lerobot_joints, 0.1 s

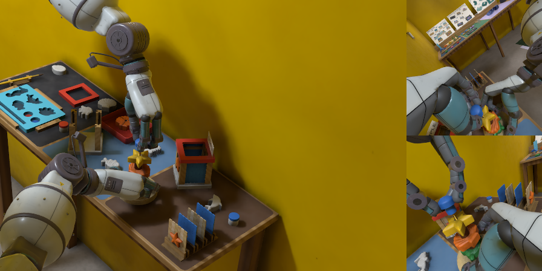R joints 32 25 -65 102 -25 -61 138, 629 73 36, 51 61 -61, 76 -65 -1, 48, tips 22 11 153, 22 104 155, 8 55 92. L joints 95 44 -110 100 103 -34 -31, 633 77 168, 0 -1 -100, -25 97 -1, 17, tips 21 -36 153, 34 -75 154, 9 -72 154. Torso joints 562. Base. Camera 205 -1217 1166, 34 74 -58, 93 -35 10
{"right_j1.pos": 32.0, "right_j2.pos": 24.7, "right_j3.pos": -65.3, "right_j4.pos": 101.6, "right_j5.pos": -24.7, "right_j6.pos": -61.1, "right_j7.pos": 138.4, "right_grip.pos": 40, "right_thumb_x.pos": 21.7, "right_thumb_y.pos": 11.0, "right_thumb_z.pos": 153.1, "right_index_x.pos": 21.7, "right_index_y.pos": 104.3, "right_index_z.pos": 154.7, "right_middle_x.pos": 8.3, "right_middle_y.pos": 54.6, "right_middle_z.pos": 92.4, "left_j1.pos": 94.6, "left_j2.pos": 44.2, "left_j3.pos": -110.1, "left_j4.pos": 99.8, "left_j5.pos": 102.8, "left_j6.pos": -33.6, "left_j7.pos": -31.3, "left_grip.pos": 15, "left_thumb_x.pos": 20.6, "left_thumb_y.pos": -36.0, "left_thumb_z.pos": 153.1, "left_index_x.pos": 34.0, "left_index_y.pos": -75.4, "left_index_z.pos": 154.4, "left_middle_x.pos": 8.6, "left_middle_y.pos": -72.3, "left_middle_z.pos": 153.8, "t1.pos": 562.0, "forward.pos": 0.0, "left.pos": 0.0, "turn_left.pos": 0.0}

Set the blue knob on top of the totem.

{"right_j1.pos": 31.9, "right_j2.pos": 24.7, "right_j3.pos": -65.2, "right_j4.pos": 101.3, "right_j5.pos": -25.0, "right_j6.pos": -60.8, "right_j7.pos": 138.6, "right_grip.pos": 40, "right_thumb_x.pos": 21.5, "right_thumb_y.pos": 11.1, "right_thumb_z.pos": 153.2, "right_index_x.pos": 21.7, "right_index_y.pos": 104.4, "right_index_z.pos": 154.8, "right_middle_x.pos": 8.3, "right_middle_y.pos": 54.6, "right_middle_z.pos": 92.6, "left_j1.pos": 94.6, "left_j2.pos": 44.2, "left_j3.pos": -110.1, "left_j4.pos": 99.8, "left_j5.pos": 102.8, "left_j6.pos": -33.6, "left_j7.pos": -31.2, "left_grip.pos": 2, "left_thumb_x.pos": 22.0, "left_thumb_y.pos": -45.7, "left_thumb_z.pos": 151.0, "left_index_x.pos": 32.8, "left_index_y.pos": -68.7, "left_index_z.pos": 152.2, "left_middle_x.pos": 8.4, "left_middle_y.pos": -69.5, "left_middle_z.pos": 152.9, "t1.pos": 561.9, "forward.pos": 0.1, "left.pos": 0.0, "turn_left.pos": 0.0}
